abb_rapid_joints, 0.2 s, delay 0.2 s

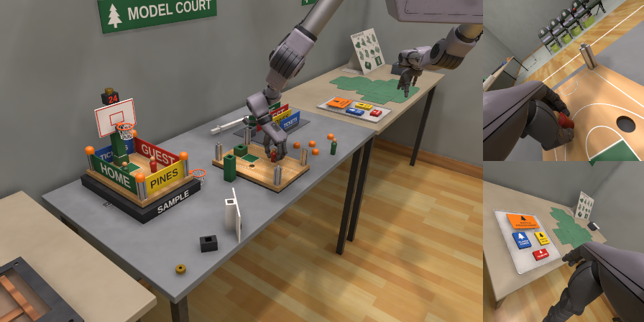R joints 25 -14 54 -20 -43 12, 618 -139 180, 0 0 -100, 100 0 0, 96, tips 15 -12 123, 26 105 124, 5 106 125, -16 106 122, -40 102 103. L joints -22 33 74 65 -83 -141, 91 444 46, -2 1 -100, 50 86 -1, 22, tips 15 -27 124, 22 -63 126, 5 -65 125, -12 -42 57, -27 -39 51. Torso joints 718. Base. Camera -1214 376 753, 86 13 -49, 15 -99 1
T_ROB_R: MoveAbsJ [24.9,-13.8,54.2,-19.7,-43.5,11.7], vmax, fine, tool0;
T_ROB_R: g_MoveTo 96.0;
T_ROB_R: Set_thumb [15.0,-12.0,123.1];
T_ROB_R: Set_index [25.9,105.4,124.4];
T_ROB_R: Set_middle [5.0,106.3,125.3];
T_ROB_R: Set_ring [-16.1,106.2,121.7];
T_ROB_R: Set_little [-39.7,102.0,103.2];
T_ROB_L: MoveAbsJ [-22.4,33.0,73.7,65.1,-82.6,-140.9], vmax, fine, tool0;
T_ROB_L: g_MoveTo 21.9;
T_ROB_L: Set_thumb [14.7,-27.2,123.9];
T_ROB_L: Set_index [21.9,-63.3,125.6];
T_ROB_L: Set_middle [5.0,-64.9,125.5];
T_ROB_L: Set_ring [-11.7,-41.9,56.8];
T_ROB_L: Set_little [-27.5,-39.0,51.0];
Set_torso [718.0];
Set_base [0.0,0.0,0.0];

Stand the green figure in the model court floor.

T_ROB_R: MoveAbsJ [25.0,-13.8,54.1,-19.8,-43.4,11.7], vmax, fine, tool0;
T_ROB_L: MoveAbsJ [-29.1,38.9,85.2,71.0,-82.0,-133.7], vmax, fine, tool0;
T_ROB_L: g_MoveTo 36.8;
T_ROB_L: Set_thumb [14.7,-21.4,125.0];
T_ROB_L: Set_index [22.9,-73.3,125.7];
T_ROB_L: Set_middle [5.0,-72.9,125.5];
T_ROB_L: Set_ring [-11.5,-40.0,64.8];
T_ROB_L: Set_little [-27.3,-37.1,57.9];
Set_base [-0.2,0.1,0.0];
